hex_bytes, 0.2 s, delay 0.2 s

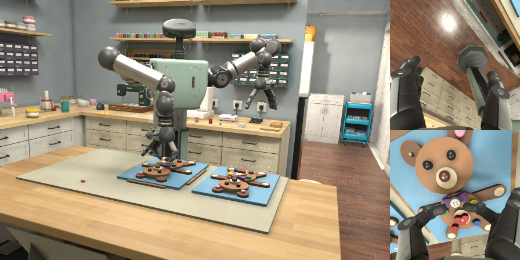R -113 395 1323, 1 100 0, -80 0 60, 28, tips 0 -24 129, 23 103 129, 0 22 131, -23 101 131. L 342 190 1663, 0 100 0, -95 0 -31, 126, tips 0 76 145, 23 -74 147, 0 -74 147, -23 -74 147. Base. Camera 1324, 1 19 98, 100 -4 0

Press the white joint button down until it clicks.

800800800800800800E0780080E8008008008008007DD800800800800800800800800800800000800800800800800800800800800800800800800800800
